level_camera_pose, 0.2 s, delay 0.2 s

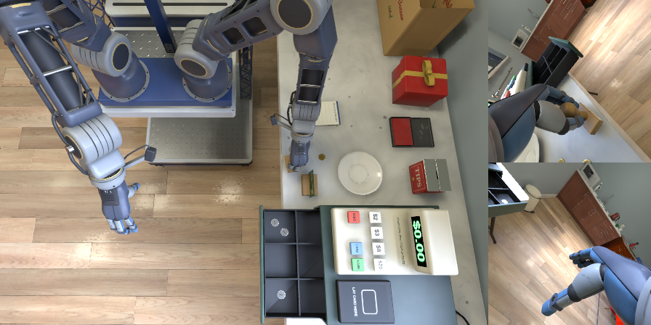R -258 674 62, 0 100 0, 0 0 -100, 81, tips 13 -10 103, 18 89 104, 3 90 105, -11 90 102. L 153 923 235, 0 100 -1, 1 1 100, 11, tips 13 -26 104, 20 -51 105, 5 -50 105, -9 -34 51. Camera 974, -1 97 24, 100 1 0
R435669265500600500500500400081t500500500i500500500m500500500r500500500 L538731309500600499501501600011t500500500i500500500m500500500r500500500

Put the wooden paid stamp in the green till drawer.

R435669265500600500499500400081 L538730309500600500501500600009t500499500i499501500m500500499r500499500
